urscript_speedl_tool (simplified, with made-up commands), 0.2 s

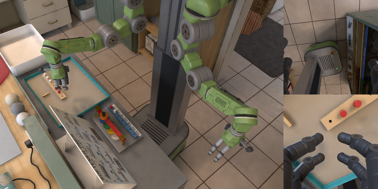R -395 1030 900, 1 100 0, -13 0 99, 21, tips 18 -18 146, 18 18 147, -18 18 146, -18 -19 146. L 401 1010 527, 0 100 0, -86 0 -51, 126, tips 18 74 147, 18 -74 147, -18 -74 147, -18 74 147. Base. Camera 1135, 2 77 63, 100 -2 0

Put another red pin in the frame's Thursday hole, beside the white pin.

right: speedl(in_tool([0.079, 0.089, 0.135, 0.00, 0.00, 0.00]), a=5)
right: rq_move(213)
right: set_thumb([0.000, 0.000, 0.000])
right: set_index([0.000, 0.000, 0.000])
right: set_middle([0.000, 0.000, 0.000])
right: set_ring([0.000, 0.000, 0.000])
left: speedl(in_tool([-0.002, 0.001, -0.001, 0.00, 0.00, 0.00]), a=5)
left: rq_move(0)
left: set_thumb([0.000, 0.000, 0.000])
left: set_index([0.000, 0.000, 0.000])
left: set_middle([0.000, 0.000, 0.000])
left: set_ring([0.000, 0.000, 0.000])
set_base([0.000, 0.000, 0.00])
